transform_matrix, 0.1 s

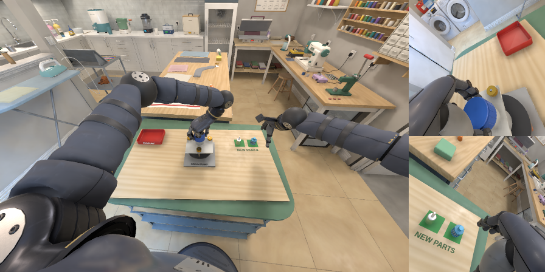R 671 -73 168, 0 0 -100, 97 24 0, 96, tips 15 -12 123, 21 106 124, 4 106 125, -13 107 122, -28 104 102. L 554 230 165, 0 0 -100, 59 -80 0, 46, tips 16 -16 124, 24 -77 125, 6 -78 125, -10 -43 56, -22 -42 51. Base. Head 22 46. Camera 125 30 648, 65 26 -72, 38 -93 0
right matrix: -0.244 0.970 0.001 0.671 0.970 0.244 -0.004 -0.073 -0.004 0.000 -1.000 0.168; gripper: 0.096; thumb: 0.015 -0.012 0.123; index: 0.021 0.106 0.124; middle: 0.004 0.106 0.125; ring: -0.013 0.107 0.122; little: -0.028 0.104 0.102
left matrix: 0.805 0.593 0.002 0.554 0.593 -0.805 0.000 0.230 0.002 0.001 -1.000 0.165; gripper: 0.046; thumb: 0.016 -0.016 0.124; index: 0.024 -0.077 0.125; middle: 0.006 -0.078 0.125; ring: -0.010 -0.043 0.056; little: -0.022 -0.042 0.051
base: 0.000 0.000 0.000
head: 0.385 0.799

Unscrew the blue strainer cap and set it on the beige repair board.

right matrix: -0.244 0.970 0.002 0.671 0.970 0.244 -0.005 -0.072 -0.005 0.000 -1.000 0.168
left matrix: 0.784 0.621 0.002 0.554 0.621 -0.784 0.000 0.230 0.001 0.001 -1.000 0.168; gripper: 0.031; thumb: 0.017 -0.039 0.119; index: 0.023 -0.065 0.123; middle: 0.006 -0.065 0.122; ring: -0.011 -0.043 0.056; little: -0.021 -0.042 0.051
